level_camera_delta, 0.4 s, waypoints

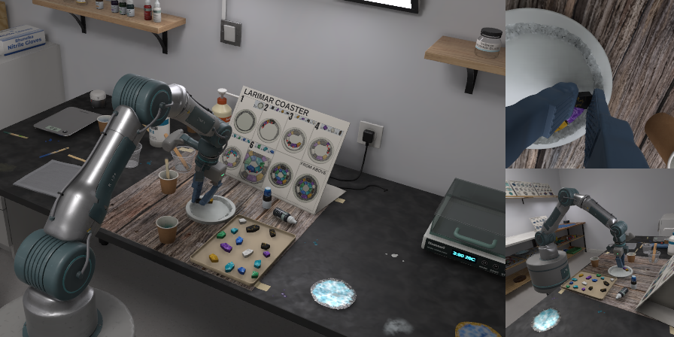R -115 1002 1596, -19 98 9, -86 -21 47, 14. Base. Camera 1034, 3 49 87, 100 -5 0

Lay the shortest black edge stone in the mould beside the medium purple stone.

R498502505501506499497 B500500500
